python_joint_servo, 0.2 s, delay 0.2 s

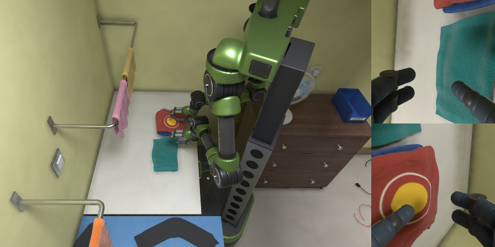R joints -40 -18 112 -11 -86 20, 411 -36 921, 76 17 -63, 56 31 77, 41, tips 0 -30 145, 12 28 147, -12 28 147. L joints -46 -34 122 -7 -77 67, 323 123 921, 76 18 -63, -56 -31 -77, 41, tips 0 29 146, 12 -28 147, -12 -28 147. Torso joints 756. Base. Camera -116 949 2075, 28 -62 -73, -88 -46 5
right.servo_j([-0.697, -0.320, 1.957, -0.193, -1.509, 0.347])
right.gripper.move(0.041)
right.move_thumb(0.000, -0.030, 0.145)
right.move_index(0.012, 0.028, 0.147)
right.move_middle(-0.012, 0.028, 0.147)
left.servo_j([-0.798, -0.590, 2.124, -0.116, -1.336, 1.169])
left.gripper.move(0.041)
left.move_thumb(0.000, 0.029, 0.146)
left.move_index(0.012, -0.028, 0.147)
left.move_middle(-0.012, -0.028, 0.147)
torso.move(0.756)
base.move(0.000, 0.000, 0.000)

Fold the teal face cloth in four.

right.servo_j([-0.697, -0.319, 1.975, -0.193, -1.528, 0.344])
right.move_index(0.012, 0.029, 0.147)
right.move_middle(-0.012, 0.029, 0.147)
left.servo_j([-0.795, -0.593, 2.146, -0.114, -1.356, 1.164])
left.move_index(0.012, -0.029, 0.147)
left.move_middle(-0.012, -0.029, 0.147)
torso.move(0.736)
